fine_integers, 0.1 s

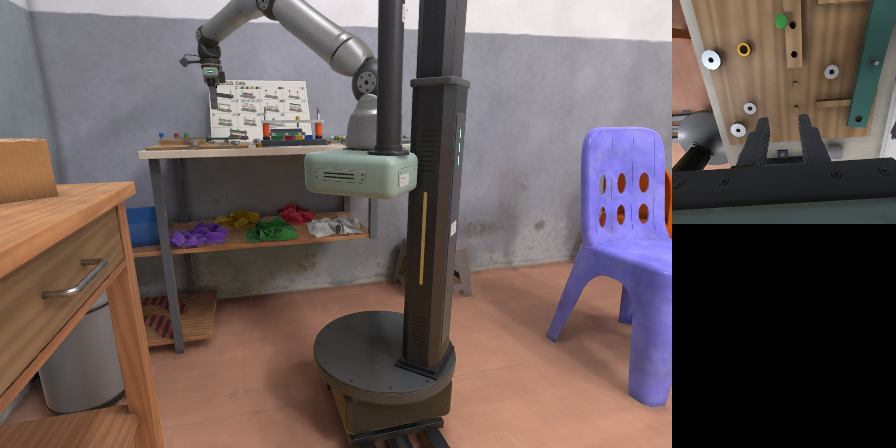R 694 -50 944, 0 0 -100, 71 -71 0, 31. Base. Camera -402 906 876, 51 -82 -26, -85 -52 -1
69430,-5024,94400,28993,12052,-14,3063,0,0,0

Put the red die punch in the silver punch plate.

73032,-1809,93100,28938,12175,-26,3063,3,-3,5
